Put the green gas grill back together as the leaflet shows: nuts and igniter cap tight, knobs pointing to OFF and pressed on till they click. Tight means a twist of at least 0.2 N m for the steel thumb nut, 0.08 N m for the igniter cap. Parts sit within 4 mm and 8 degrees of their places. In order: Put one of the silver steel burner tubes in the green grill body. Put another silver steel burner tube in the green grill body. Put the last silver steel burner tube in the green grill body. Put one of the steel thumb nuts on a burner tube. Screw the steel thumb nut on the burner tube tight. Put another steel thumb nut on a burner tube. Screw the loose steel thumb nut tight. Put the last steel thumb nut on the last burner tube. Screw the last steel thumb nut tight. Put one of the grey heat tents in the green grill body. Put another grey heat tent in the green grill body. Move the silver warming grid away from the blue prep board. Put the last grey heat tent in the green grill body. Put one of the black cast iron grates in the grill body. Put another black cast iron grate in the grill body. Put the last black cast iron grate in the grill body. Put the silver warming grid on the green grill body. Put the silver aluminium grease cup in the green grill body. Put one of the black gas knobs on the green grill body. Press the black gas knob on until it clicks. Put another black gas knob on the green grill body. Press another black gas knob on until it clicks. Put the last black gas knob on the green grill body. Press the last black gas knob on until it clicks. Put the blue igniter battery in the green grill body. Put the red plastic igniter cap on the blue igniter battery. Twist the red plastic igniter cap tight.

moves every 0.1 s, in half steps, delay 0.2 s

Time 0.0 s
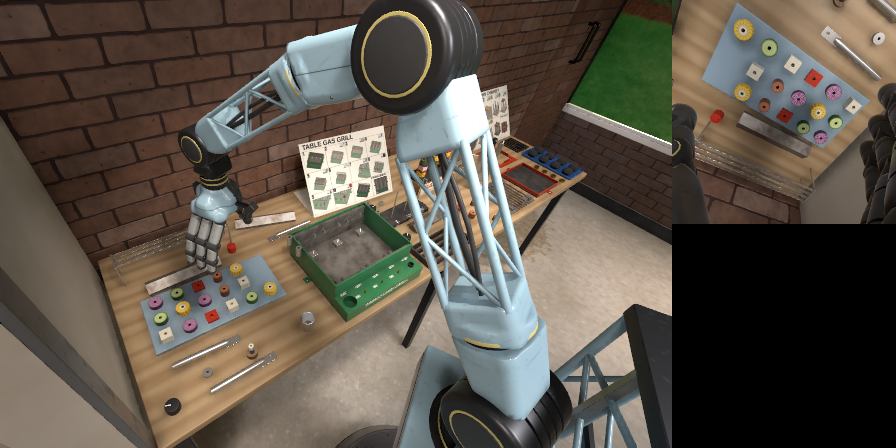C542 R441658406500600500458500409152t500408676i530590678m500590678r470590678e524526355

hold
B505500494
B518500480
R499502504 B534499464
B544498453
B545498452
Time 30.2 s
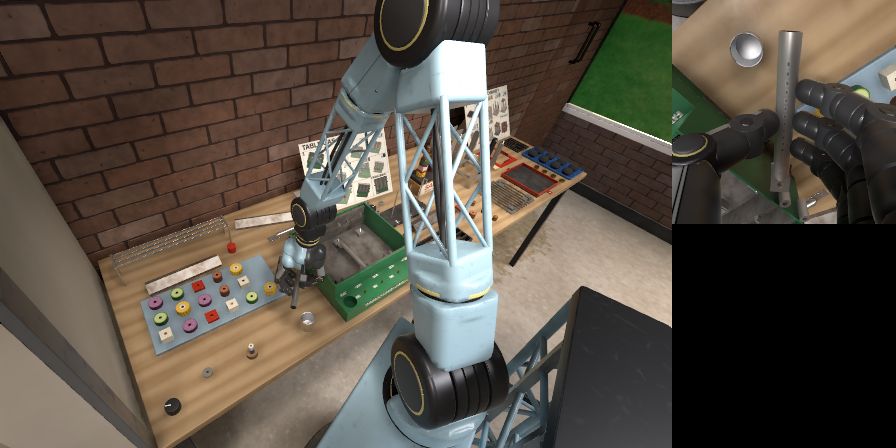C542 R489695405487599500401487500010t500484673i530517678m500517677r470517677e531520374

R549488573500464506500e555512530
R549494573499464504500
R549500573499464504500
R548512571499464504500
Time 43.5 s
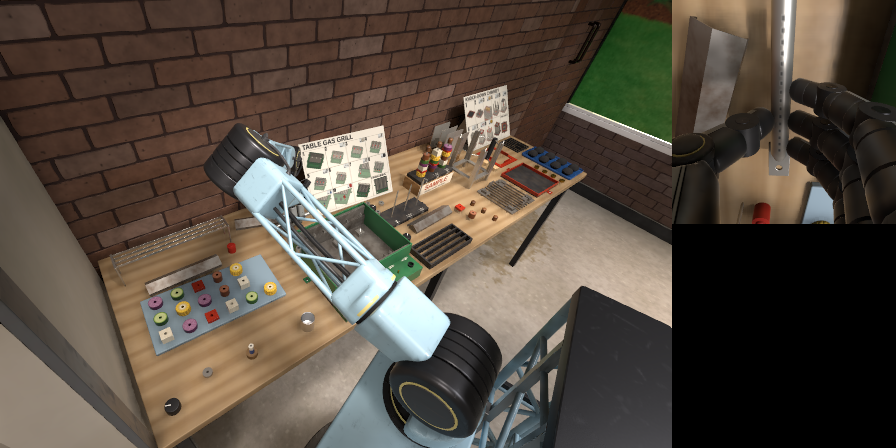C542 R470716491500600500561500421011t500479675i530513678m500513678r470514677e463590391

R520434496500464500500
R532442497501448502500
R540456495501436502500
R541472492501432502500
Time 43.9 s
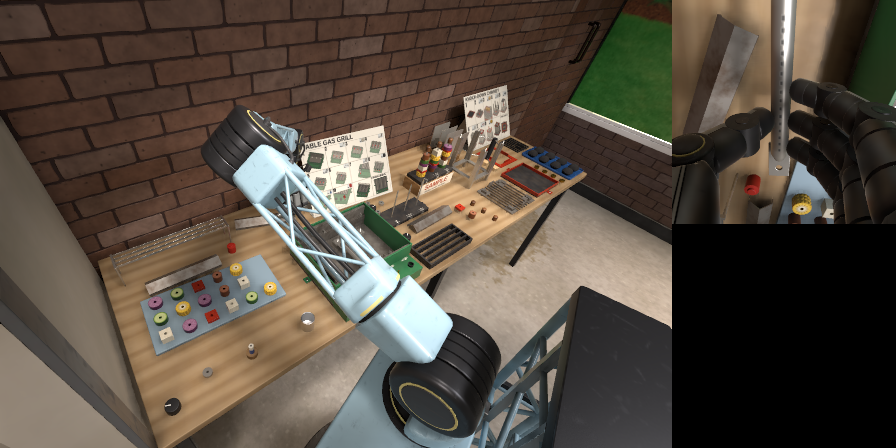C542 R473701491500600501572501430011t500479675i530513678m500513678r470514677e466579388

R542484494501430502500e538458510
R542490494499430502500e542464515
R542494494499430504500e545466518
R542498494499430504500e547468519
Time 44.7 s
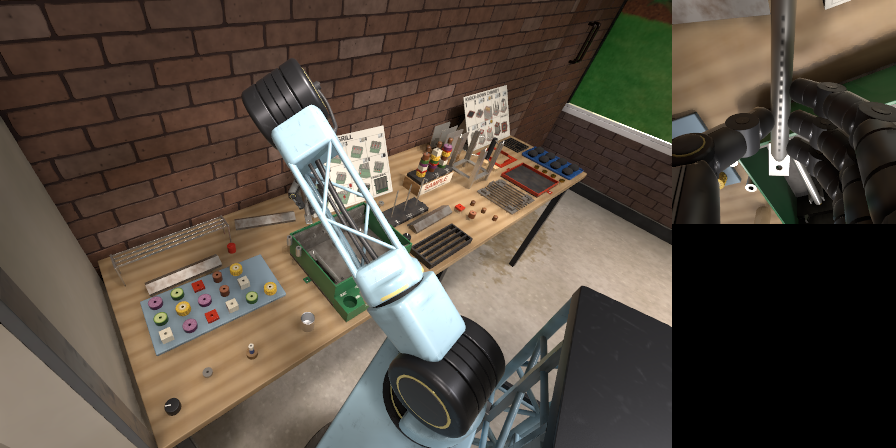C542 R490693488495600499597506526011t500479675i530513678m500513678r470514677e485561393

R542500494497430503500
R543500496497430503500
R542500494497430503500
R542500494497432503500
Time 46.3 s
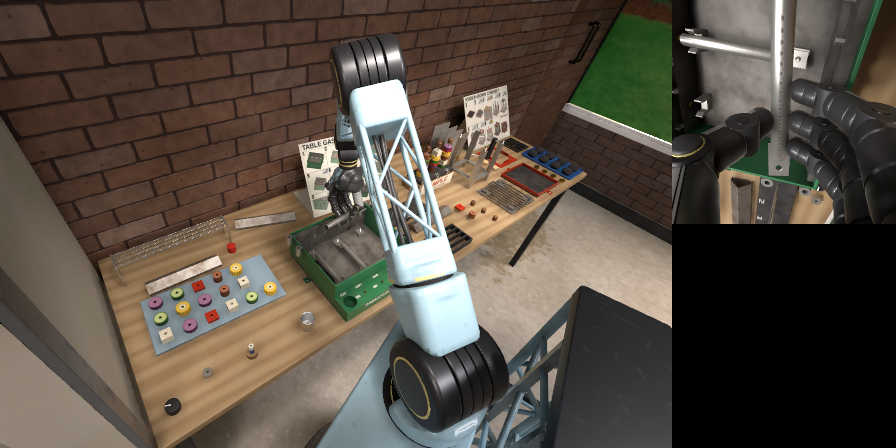C542 R527694483512599489429516568011t500479675i530513678m500513678r470514677e517549403

R541500490499430498500
R541502490499430496500
R540506493499430496500
R540512493499430496500
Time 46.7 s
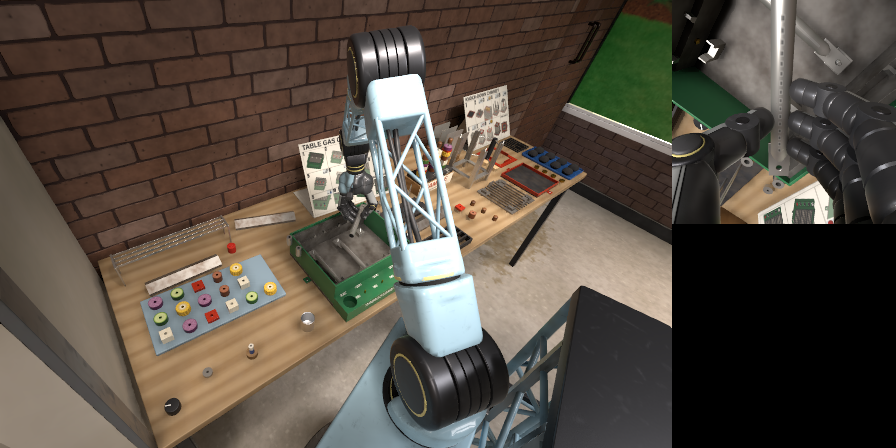C542 R536694481517598495404518523011t500479675i530513678m500513678r470514677e524545402

R541518492501430496500
R541530490501434498500
R537546491501438498500
R529556493501452498500
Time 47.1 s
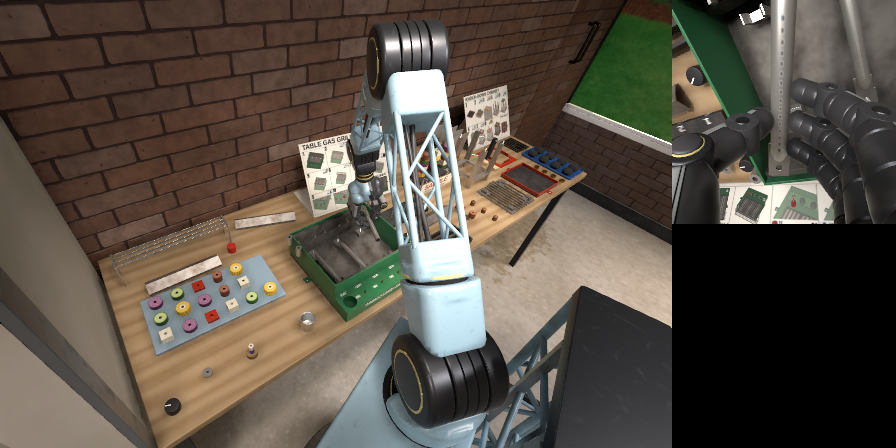C542 R544697480521598505406521472011t500479675i530513678m500513678r470514677e532541401

R515558495502472499500
R505552496500488500500e493528525
R503540497
R500526500
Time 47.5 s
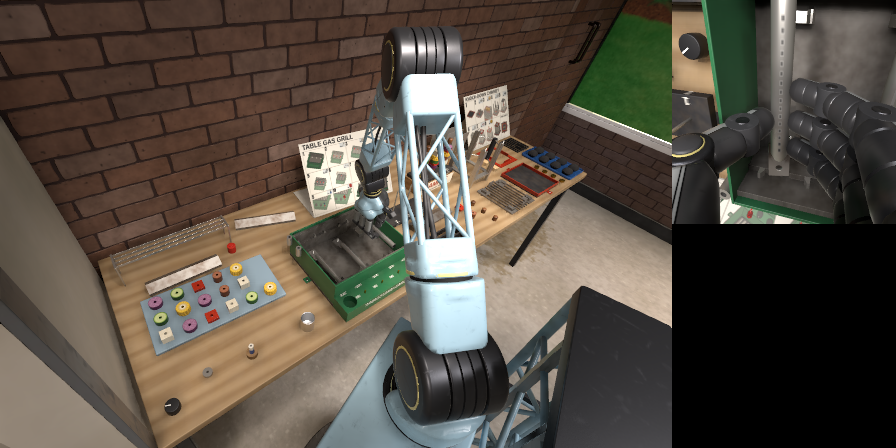C542 R550708479519597513422523441011t500479675i530513678m500513678r470514677e538544405

hold
hold
R500498500
hold
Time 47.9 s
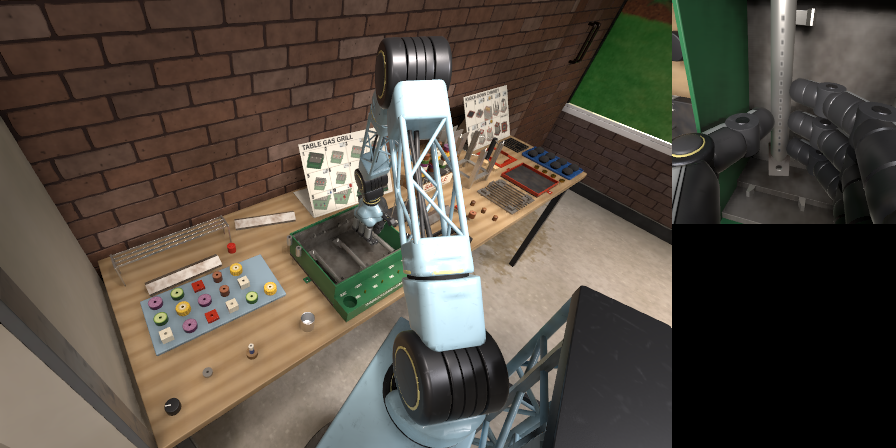C542 R551714478518597513423522440011t500479675i530513678m500513678r470514677e536549408

R500502500
R498506501499502502500
R498508501497504505500
R498510501
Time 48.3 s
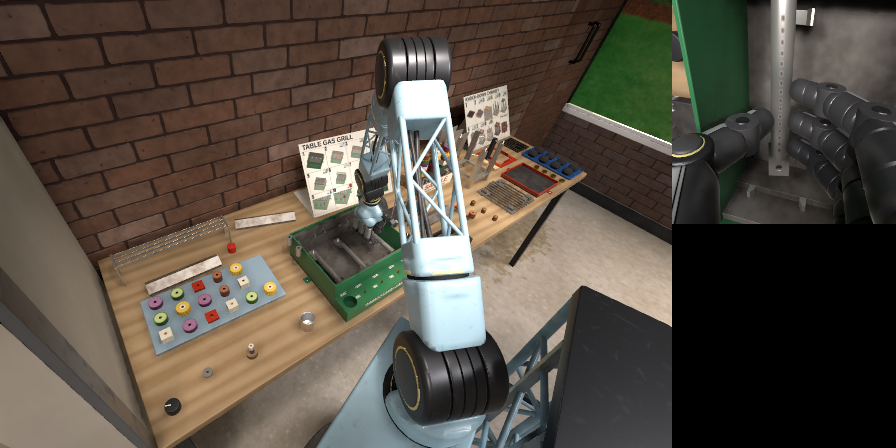C542 R551715478518597513423522440011t500479675i530513678m500513678r470514677e536549408

R498510501499502502500
R498508499t500521491m500487495r500490496
R502504499
R501504498
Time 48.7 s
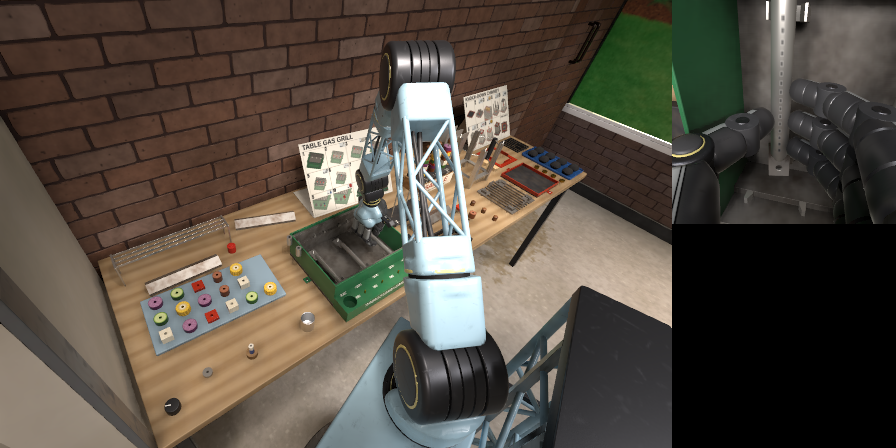C542 R550717479516598511421520441011t500479675i530513678m500513678r470514677e539550410

R499504498
R500506500
R500504500
R500504500
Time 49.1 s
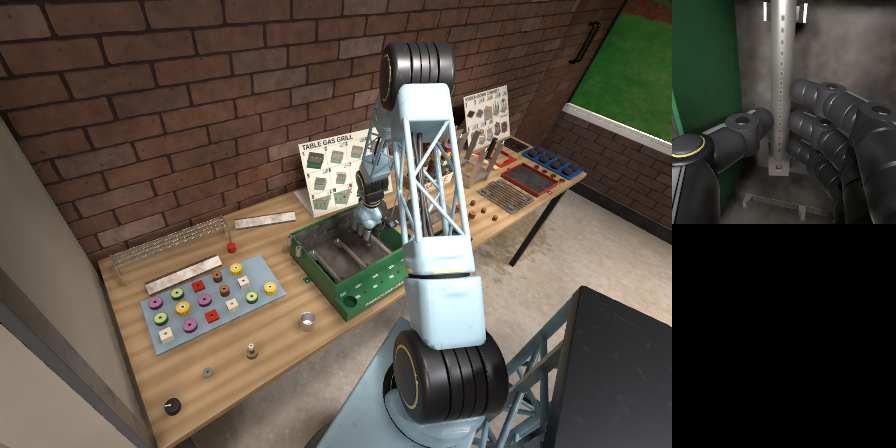C542 R550718478516598511421519441011t500479675i530513678m500513678r470514677e539551411

R500504500
R500508500
R500510500
R500510500
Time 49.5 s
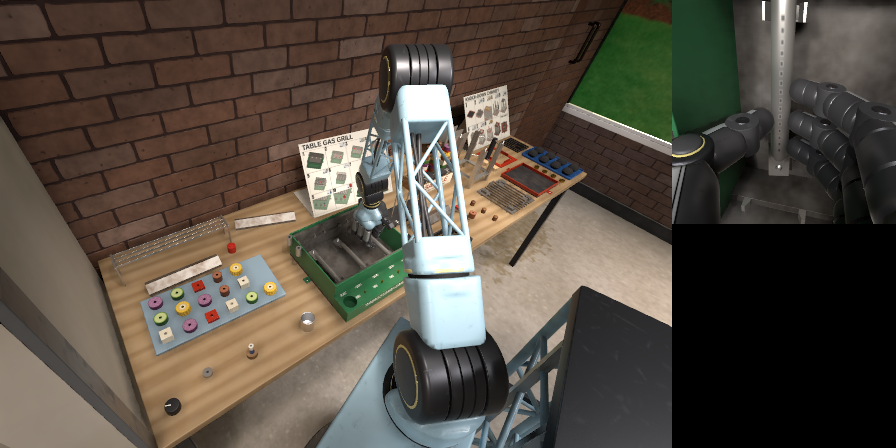C542 R550719479516598511421519441011t500479675i530513678m500513678r470514677e539552411

R500510500
R499508498
R499506498
R500500500
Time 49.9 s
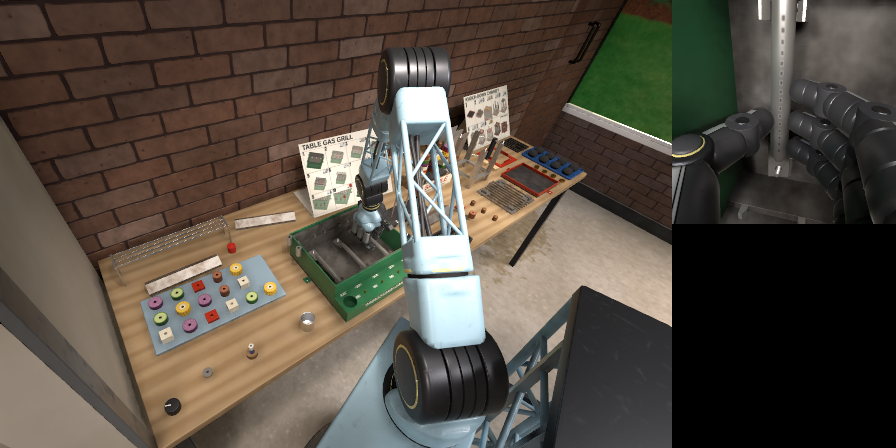C542 R550721479516598511421519441011t500479675i530513678m500513678r470513677e538554413

hold
hold
hold
hold
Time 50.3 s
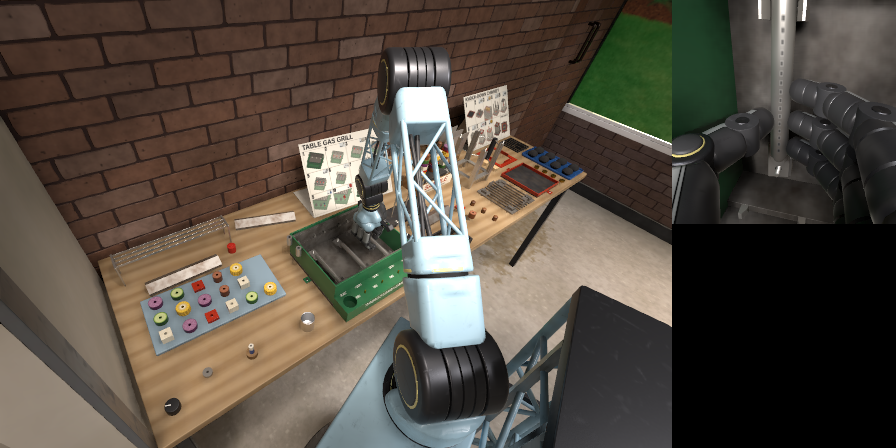C542 R550721479516598511421519441011t500479675i530513678m500513678r470513677e538554413

hold
Rt500512495i500493497m500493497r500495498
Rt500501500i500499500m500499500r500499500
Rt500499500i500501500m500501500r500501500
hold
Rt500500499i500501500m500501500r500501500
Rt500500499i500502500m500501500r500502500
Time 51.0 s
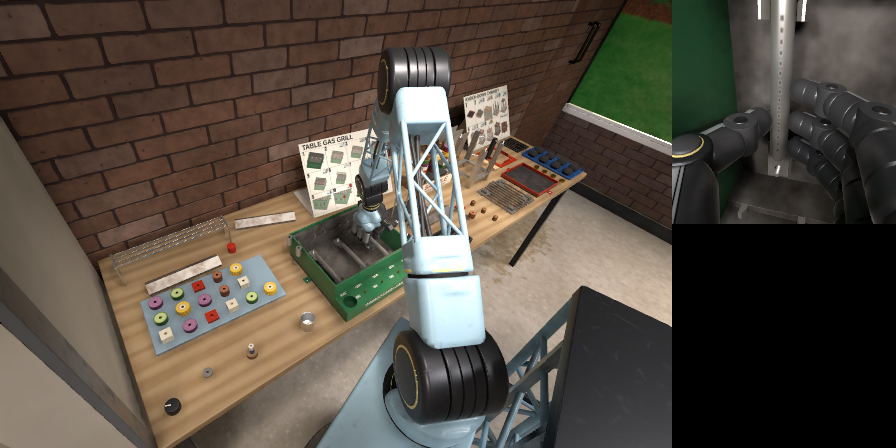C542 R550721479516598511421519441014t500477676i530513678m500514678r470514677e538553413

R502500499t500496500i500505500m500505500r500505500
R502500499t500494500i500509500m500511500r500508501
Rt500493500i500508500m500509500
Rt500493500m500505500
